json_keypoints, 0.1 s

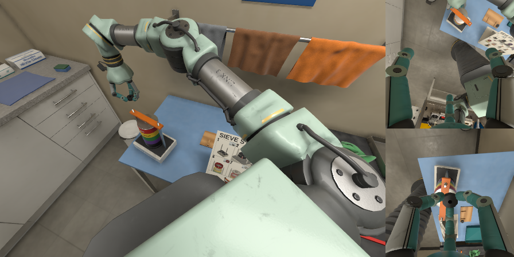R 644 -65 1133, -1 -1 -100, 6 -100 1, 25, tips 0 -20 146, 19 11 146, -18 11 146. L 478 70 1532, 0 0 -100, 0 -100 0, 142, tips 0 82 147, 71 -41 147, -71 -41 147. Base. Head -32 52. Camera 91 -40 1531, 52 -33 -79, -53 -85 0
{"right": {"points": [644.8, -64.0, 1252.9, 642.9, -42.1, 1132.8, 645.6, -87.5, 1133.1], "thumb": [0.0, -20.1, 145.9], "index": [18.6, 10.5, 145.8], "middle": [-17.7, 10.6, 146.3]}, "left": {"points": [478.2, 70.2, 1652.1, 478.2, -10.8, 1532.1, 478.1, 151.3, 1532.1], "thumb": [0.0, 82.0, 146.6], "index": [71.1, -41.0, 146.5], "middle": [-71.1, -41.0, 146.5]}, "base": [0.0, 0.0, 0.000], "head": [-0.558, 0.908]}

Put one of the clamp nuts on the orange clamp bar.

{"right": {"points": [644.9, -46.5, 1241.7, 643.7, -31.5, 1121.7, 645.5, -62.4, 1121.8], "thumb": [0.0, -11.5, 142.1], "index": [7.5, 4.2, 140.6], "middle": [-7.5, 5.2, 142.0]}, "left": {"points": [478.3, 71.1, 1651.9, 478.3, -10.1, 1532.0, 478.3, 152.0, 1531.9]}, "base": [0.1, 0.0, 0.000]}
